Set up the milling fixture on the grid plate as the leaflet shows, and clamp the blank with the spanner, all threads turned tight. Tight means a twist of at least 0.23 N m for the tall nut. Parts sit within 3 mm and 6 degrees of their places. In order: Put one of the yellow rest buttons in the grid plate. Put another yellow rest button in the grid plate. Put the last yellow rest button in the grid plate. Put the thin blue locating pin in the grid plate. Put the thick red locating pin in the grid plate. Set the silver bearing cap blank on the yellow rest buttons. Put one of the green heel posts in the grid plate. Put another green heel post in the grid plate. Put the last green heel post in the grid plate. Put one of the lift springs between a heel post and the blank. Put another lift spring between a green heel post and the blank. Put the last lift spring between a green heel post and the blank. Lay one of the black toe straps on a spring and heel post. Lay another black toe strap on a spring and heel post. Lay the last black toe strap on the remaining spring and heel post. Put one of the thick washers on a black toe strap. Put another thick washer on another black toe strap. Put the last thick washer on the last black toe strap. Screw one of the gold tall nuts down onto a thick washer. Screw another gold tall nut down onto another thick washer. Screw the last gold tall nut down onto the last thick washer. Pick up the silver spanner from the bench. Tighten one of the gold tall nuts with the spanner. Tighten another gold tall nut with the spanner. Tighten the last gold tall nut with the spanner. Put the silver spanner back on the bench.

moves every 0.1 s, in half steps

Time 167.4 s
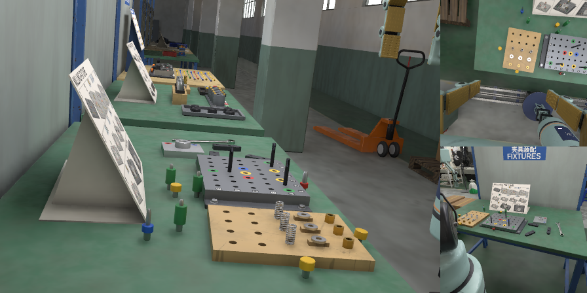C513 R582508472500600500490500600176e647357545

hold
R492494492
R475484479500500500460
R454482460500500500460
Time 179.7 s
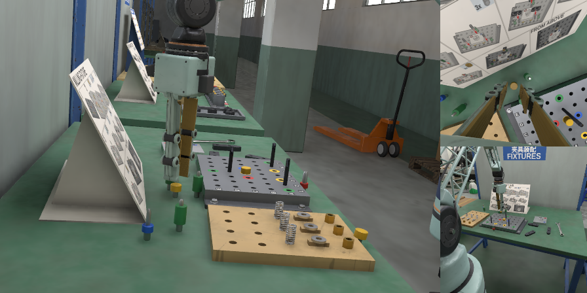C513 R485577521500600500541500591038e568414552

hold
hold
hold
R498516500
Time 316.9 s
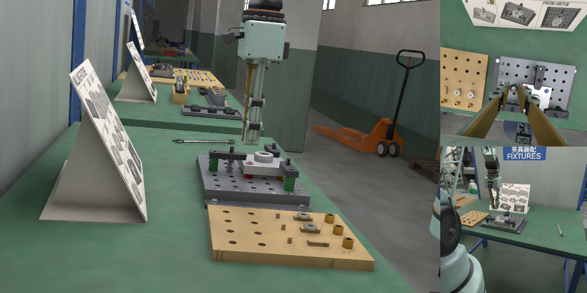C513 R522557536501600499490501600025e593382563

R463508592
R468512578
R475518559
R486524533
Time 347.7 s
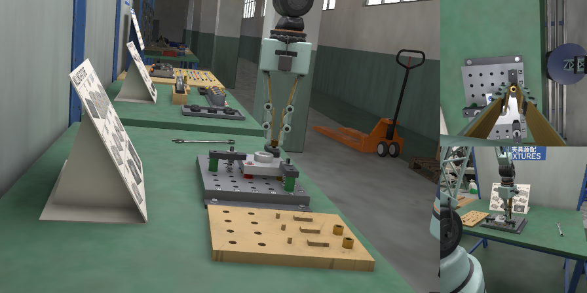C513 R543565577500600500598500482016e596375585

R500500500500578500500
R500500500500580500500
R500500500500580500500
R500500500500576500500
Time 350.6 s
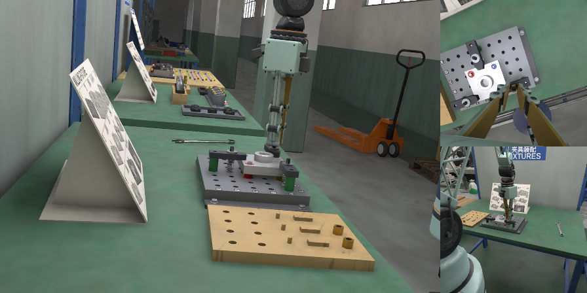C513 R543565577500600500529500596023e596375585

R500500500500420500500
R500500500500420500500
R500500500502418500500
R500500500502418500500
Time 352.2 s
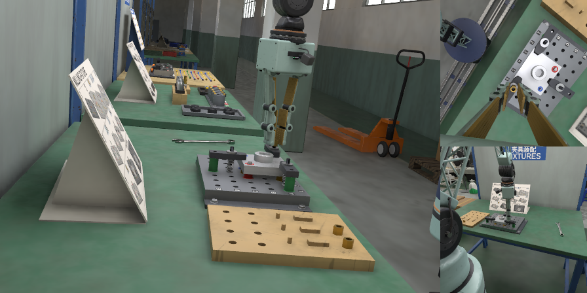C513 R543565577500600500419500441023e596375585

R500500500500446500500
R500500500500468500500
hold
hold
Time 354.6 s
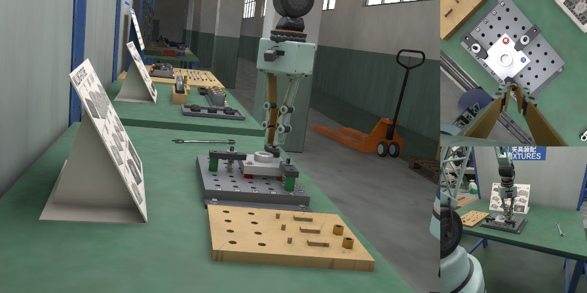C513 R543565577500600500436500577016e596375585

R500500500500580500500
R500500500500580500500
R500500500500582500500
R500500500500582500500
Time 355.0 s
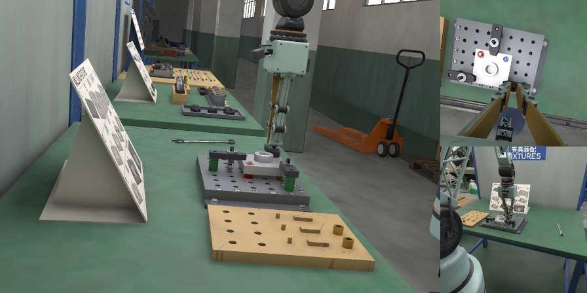C513 R543565577500600500493500600016e596375585

R502500500500580500500
R502500500500580500500
R502500500500580500500
R500500500498580500500
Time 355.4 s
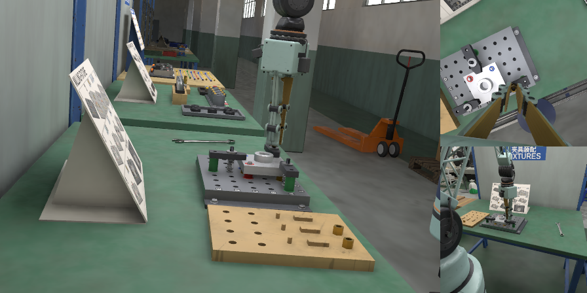C513 R543565577500600500552500586016e596375585

R500500500498582500500
R500500498500582500500
R500500498500580500500
R500500498498580500500
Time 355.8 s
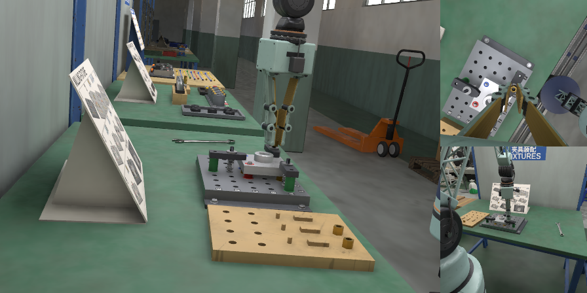C513 R543565577500600501589500546016e596375585

R500500498498582500500
R500500498500580500500
R500500498500580500500
R500500498498580500500
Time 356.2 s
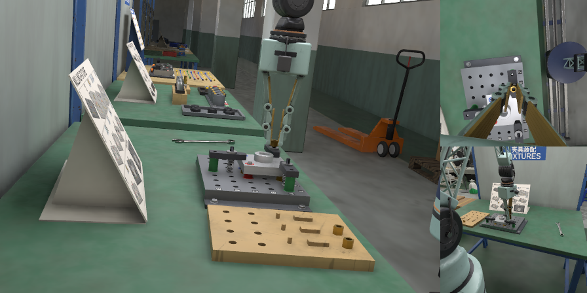C513 R543565577500600501599500486016e595375585

R500500498498580500500
R500500498500580500500
R500500498500580500500
R500500498498580500500
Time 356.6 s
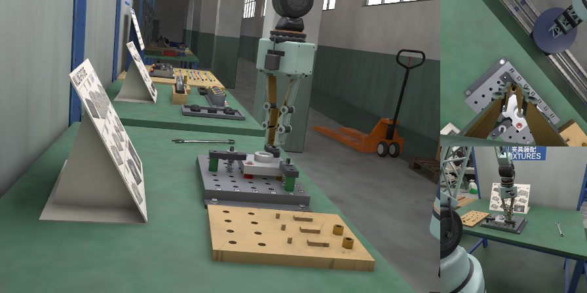C513 R543565577500600500567500426016e595375585

R500500498498570500500
R500500498500556500510
R498500498500534500507
hold
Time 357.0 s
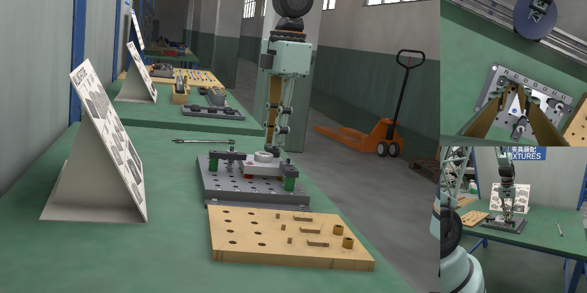C513 R543565577500600500537500407027e595375585

hold
hold
hold
R500500500500478500500
R500500500500456500500
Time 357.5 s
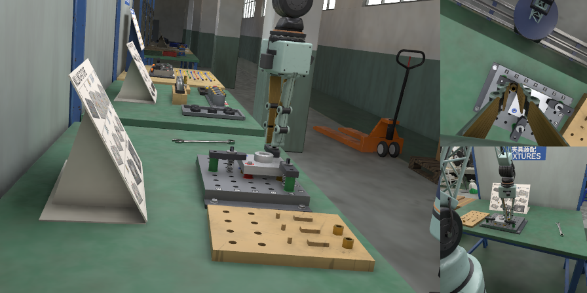C513 R543565577500600500543500410024e595375585

R500500500500438500500
R500500500500424500500
R500500500500420500500
R500500500500418500500
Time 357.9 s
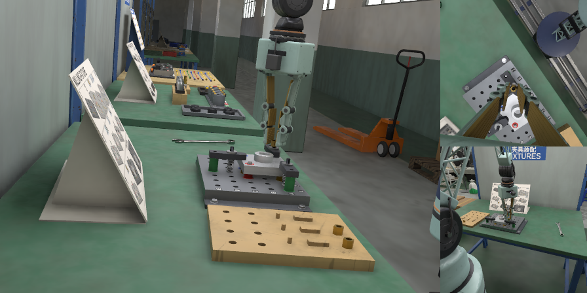C513 R543565577500600500579500438024e595375585

R500500500500418500500
R500500500500420500500
R500500500500420500500
R500500500500420500500
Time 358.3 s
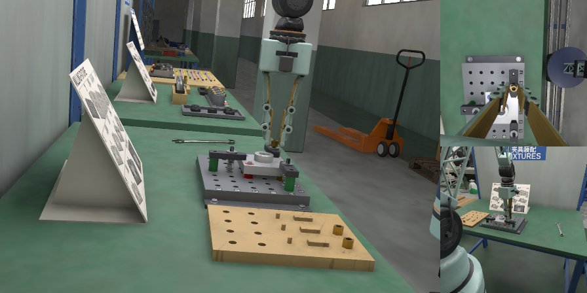C513 R543565577500600500600500504024e595375585

R500500500500420500500
R500500500500418500500
R500500500500418500500
R500500500500420500500
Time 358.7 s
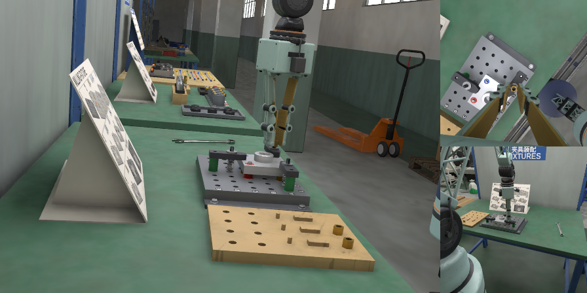C513 R543565577500600500579500561024e595375585

R500500500500420500500
R500500500500420500500
R500500500500420500500
R500500500500420500500
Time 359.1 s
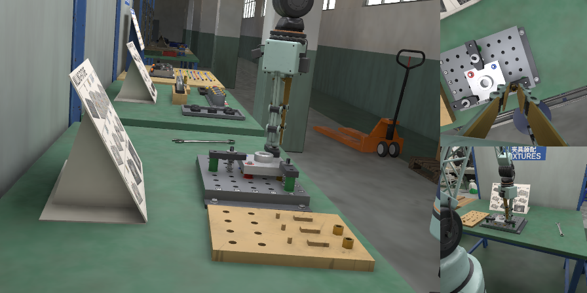C513 R543565577500600500536500593024e595375585

R500500500500418500500
R500500500500418500500
R500500500500420500500
R500500502500420500500
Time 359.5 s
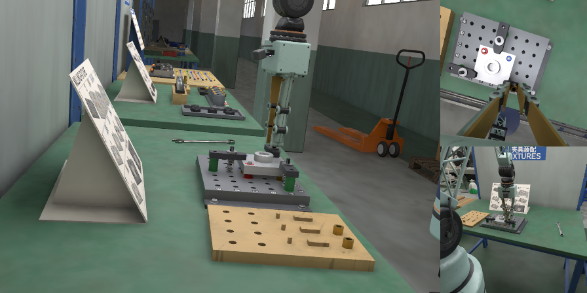C513 R543565577500600500474500597024e595375585

R500500502500420500500
R500500500500418500500
R502500498500418500500
R500500500500420500500
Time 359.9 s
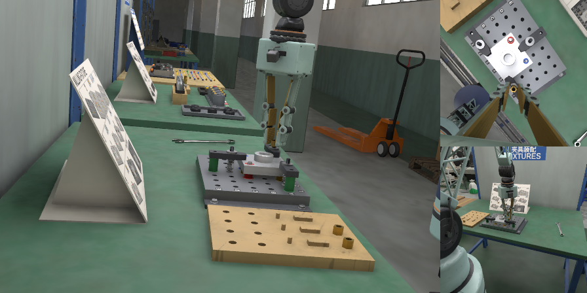C513 R543565577500600500418500557024e595375585

R500500500500420500500
R500500500500420500500
R500500500500418500500
R500500500500420500500
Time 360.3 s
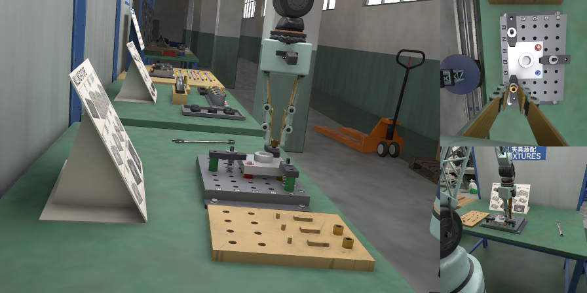C513 R543565577500600500400500507024e595375585

R500500500500420500500
R500500500500420500500
R500500500500420500500
R500500500500430500500
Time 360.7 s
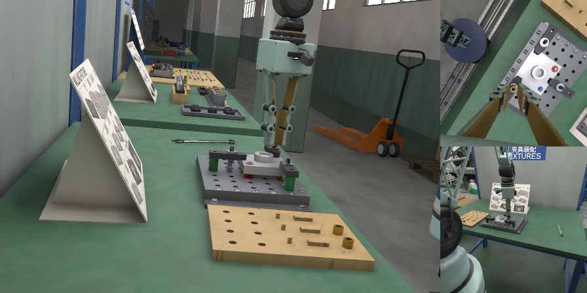C513 R543565577500600500419500441024e595375585

R500500500500444500500
R500500500500466500500
hold
hold
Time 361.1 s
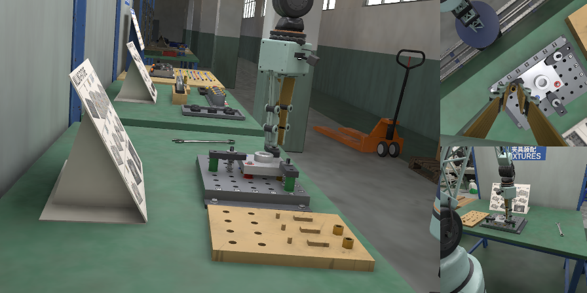C513 R543565577500600500439500421024e595375585

R500500500500502500491
hold
hold
hold
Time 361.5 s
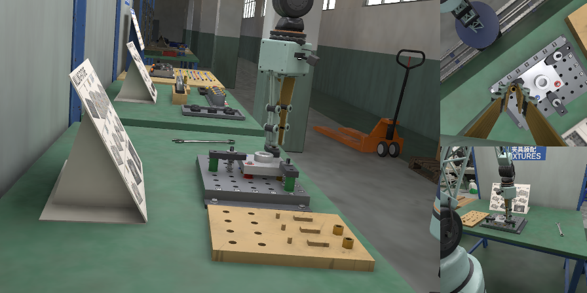C513 R543565577500600500438500422017e595375585

R500500500500500500496
hold
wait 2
R500500500500520500500
R500500500500544500500
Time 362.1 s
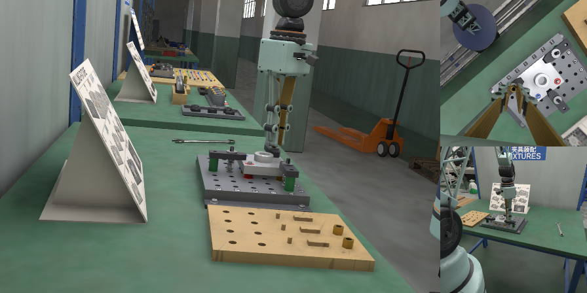C513 R543565577500600500433500425016e595375585

R500500500500562500500
R500500500500574500500
R500500500500580500500
R500500500500582500500
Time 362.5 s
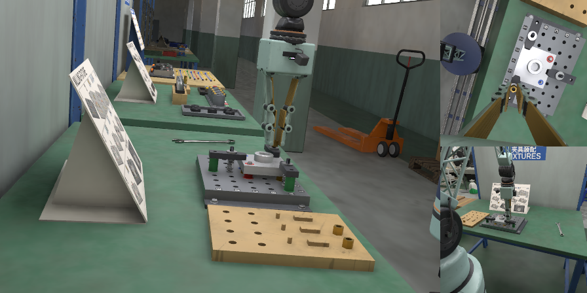C513 R543565577500600500402500478016e595375585

R500500500500580500500
R500500500500580500500
R500500500500582500500
R500500500500582500500
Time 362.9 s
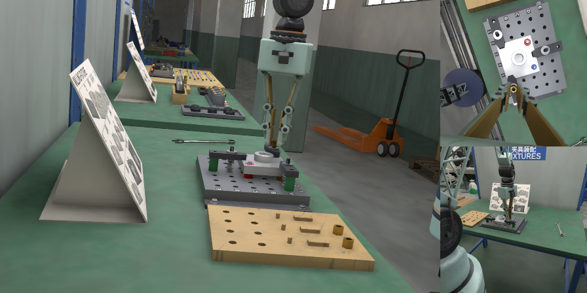C513 R543565577500600500408500540016e595375585

R500500500500580500500
R500500500500580500500
R500500500500580500500
R500500500500580500500
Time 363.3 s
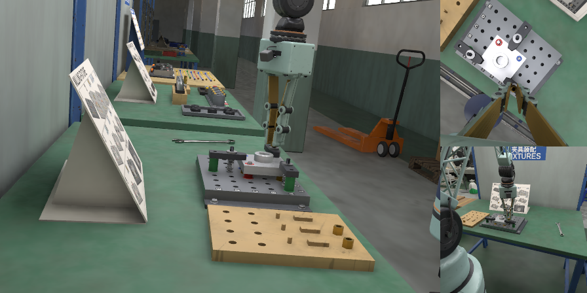C513 R543565577500600500448500585016e595375585

R500500500500582500500
R500500500500582500500
R500500500500580500500
R500500500500580500500
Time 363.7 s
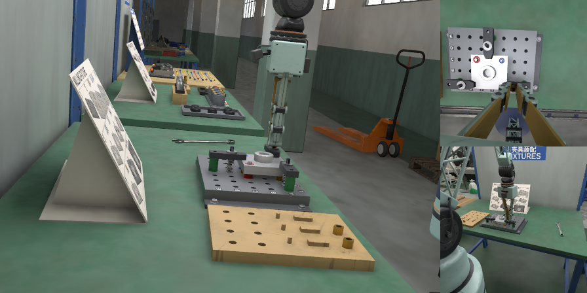C513 R543565577500600500507500600016e595375585

R500500500500580500500
R500500500500582500500
R500500500498582500500
R500500500498580500500
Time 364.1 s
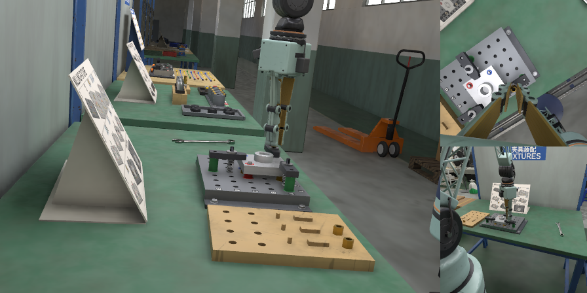C513 R543565577500600500565500576016e595375585

R500500498500580500500
R500500498500580500500
R500500498500580500500
R500500498498582500500
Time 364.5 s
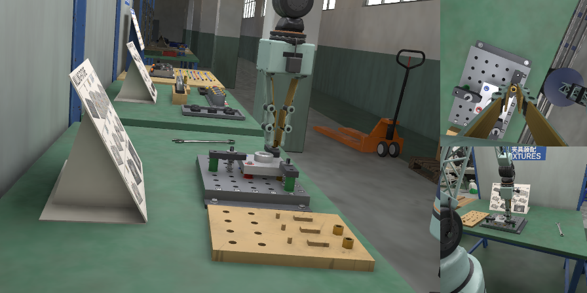C513 R543565577500600500597500525016e595375585

R500500498500582500500
R500500500498580500500
R500500498498580500500
R500500498500582500500
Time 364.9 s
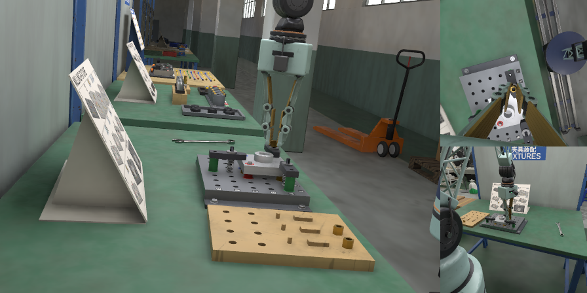C513 R543565577500600500593500463016e595375585

R500500498500580500500
R500500498500580500500
R500500498498580502500
R500500498500570500500
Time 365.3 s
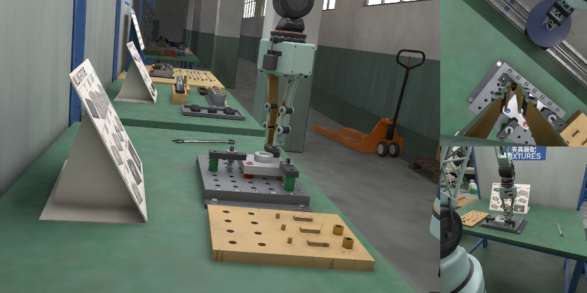C513 R543565577500600500555500416016e595375585

R500500500500554500510
R498500498500532500507
hold
R500500500
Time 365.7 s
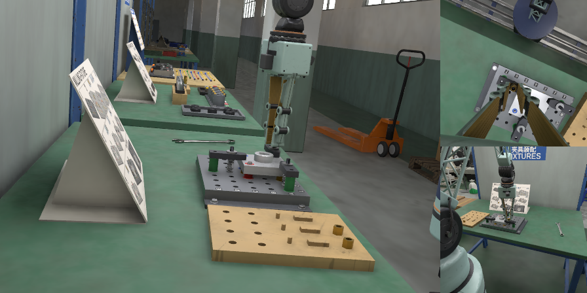C513 R543565577500600500537500407024e595375585

R502500500500500500500
hold
R500500500
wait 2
R500500500500478500500
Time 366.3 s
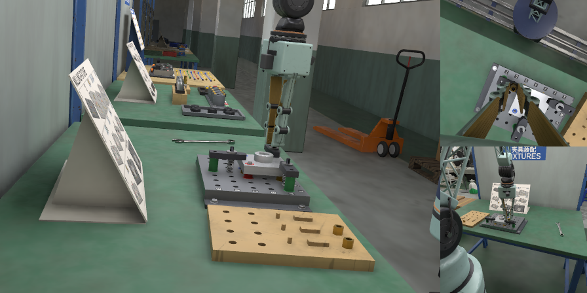C513 R543565577500600500537500407024e595375585

R500500500500456500500
R500500500500438500500
R500500500500424500500
R500500500500420500500
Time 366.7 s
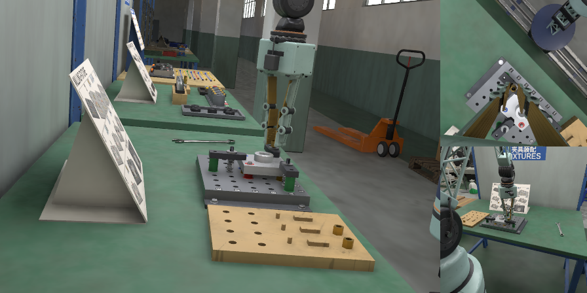C513 R543565577500600500574500432024e595375585

R500500500500420500500
R500500500500418500500
R500500500500418500500
R500500500500420500500
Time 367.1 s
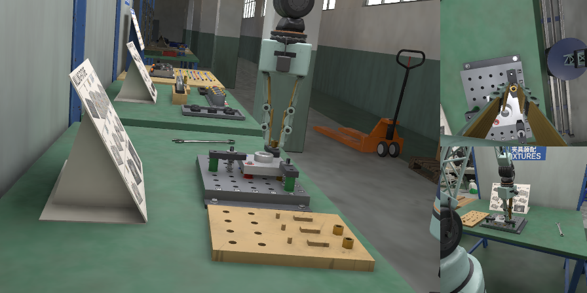C513 R543565577500600500599500488024e595375585

R500500500500420500500
R500500500500420500500
R500500500500418500500
R500500500500418500500
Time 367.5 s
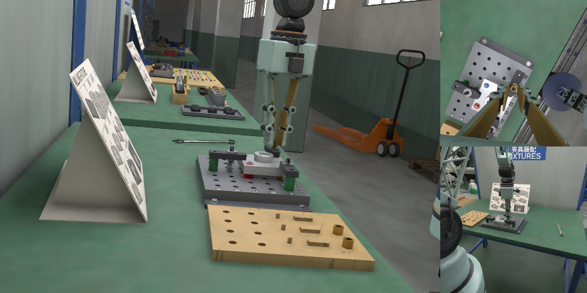C513 R543565577500600500588500548024e595375585

R500500502500420500500
R500500502500420500500
R500500500500420500500
R500500500500420500500
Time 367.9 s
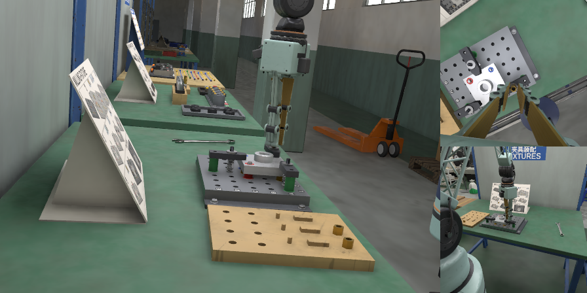C513 R543565577500600500550501587024e595375585

R500500500502418500500
R500500500502420500500
R500500498500420500500
R500500500500418500500
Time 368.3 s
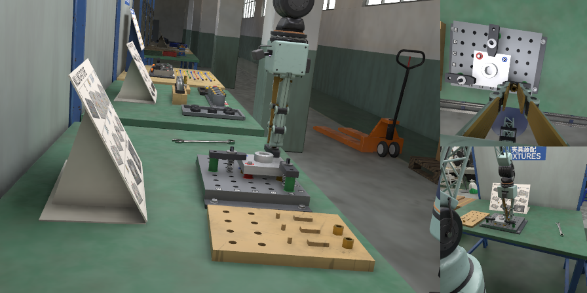C513 R543565577500600500482500598024e595375585

R500500500500418500500
R500500500500420500500
R500500500500420500500
R500500500500420500500
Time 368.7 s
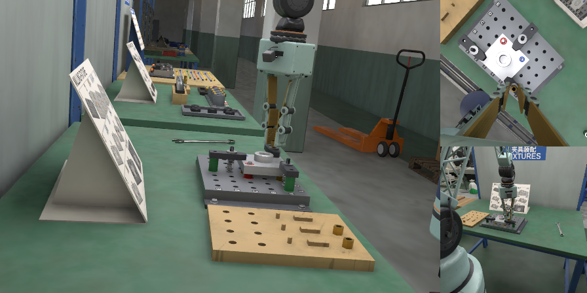C513 R543565577500600500428500570024e595375585

R500500500500420500500
R500500500500418500500
R500500500500418500500
R500500500500420500500
